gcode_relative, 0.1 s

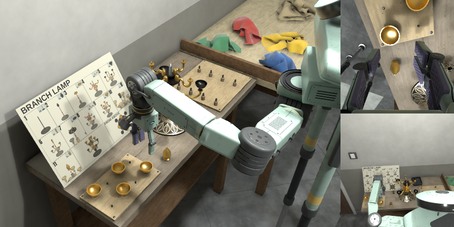R 677 182 117, -1 -1 -100, 81 -58 0, 56. Base. Camera 404 1016 981, 17 -75 -64, -97 -24 2

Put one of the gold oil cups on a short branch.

G91 G1 X-1.8 Y4.2 Z-9.2 A0.2 B-0.2 C-0.2 S56.1
